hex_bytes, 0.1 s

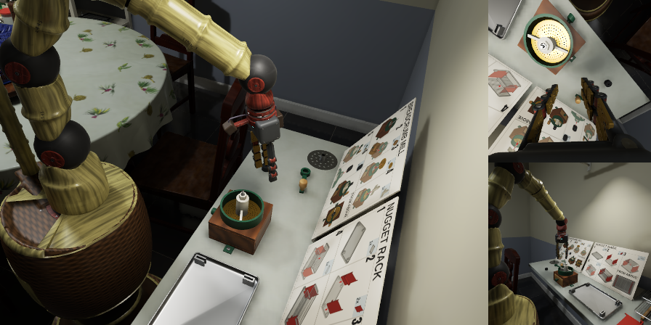R 91 655 730, 16 98 5, -36 1 93, 52. Base. Camera 1682, 3 66 75, 100 -5 0

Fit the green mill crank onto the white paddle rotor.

72A86F8977DE83A77E9B6800800800
